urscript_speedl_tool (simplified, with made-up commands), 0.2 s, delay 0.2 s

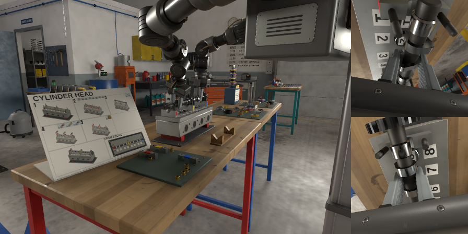R 130 176 1327, -9 99 6, 85 10 -51, 21. L 4 174 1116, -7 86 51, -80 -36 49, 30. Base. Camera 343, 0 21 98, 100 0 0

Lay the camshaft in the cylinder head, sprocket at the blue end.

right: speedl(in_tool([0.002, 0.001, 0.022, 0.00, 0.00, 0.00]), a=5)
right: rq_move(255)
left: speedl(in_tool([0.011, -0.009, 0.022, 0.00, 0.00, 0.00]), a=5)
left: rq_move(255)
set_base([0.000, 0.000, 0.00])
